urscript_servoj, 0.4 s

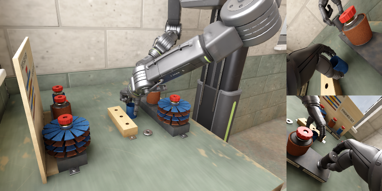R joints -25 24 -41 122 -36 -57 58, 293 -92 104, 15 3 -99, 99 1 16, 30, tips 13 16 104, 20 60 105, 6 58 105, -9 36 47, -18 35 43. L joints 46 30 -95 75 117 -27 -83, 394 23 42, -1 -19 -98, 3 98 -19, 57, tips 13 -4 105, 20 -74 105, 5 -73 105, -8 -34 55, -18 -33 50. Torso joints 932. Base. Camera 658 595 358, -44 -81 -39, -88 46 4
servoj([-0.4382, 0.4264, -0.7110, 2.1366, -0.6323, -1.0004, 1.0129]) # right
rq_move(160) # right
set_thumb([0.013, 0.016, 0.104]) # right
set_index([0.020, 0.060, 0.105]) # right
set_middle([0.006, 0.058, 0.105]) # right
set_ring([-0.009, 0.036, 0.047]) # right
set_little([-0.018, 0.035, 0.043]) # right
servoj([0.7945, 0.5171, -1.6660, 1.3119, 2.0359, -0.4797, -1.4507]) # left
rq_move(76) # left
set_thumb([0.013, -0.004, 0.105]) # left
set_index([0.020, -0.074, 0.105]) # left
set_middle([0.005, -0.073, 0.105]) # left
set_ring([-0.008, -0.034, 0.055]) # left
set_little([-0.018, -0.033, 0.050]) # left
set_torso([0.932])
set_base([0.000, 0.000, 0.0000])

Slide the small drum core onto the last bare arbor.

servoj([-0.4250, 0.4236, -0.7197, 2.0621, -0.6575, -0.9524, 1.0642]) # right
rq_move(207) # right
set_thumb([0.014, 0.031, 0.101]) # right
set_index([0.019, 0.052, 0.104]) # right
set_middle([0.005, 0.052, 0.103]) # right
servoj([0.7920, 0.5161, -1.6642, 1.3084, 2.0373, -0.4808, -1.4545]) # left
rq_move(75) # left
set_thumb([0.013, -0.005, 0.105]) # left
set_middle([0.005, -0.074, 0.105]) # left
set_torso([0.933])
set_base([0.000, 0.000, 0.0001])
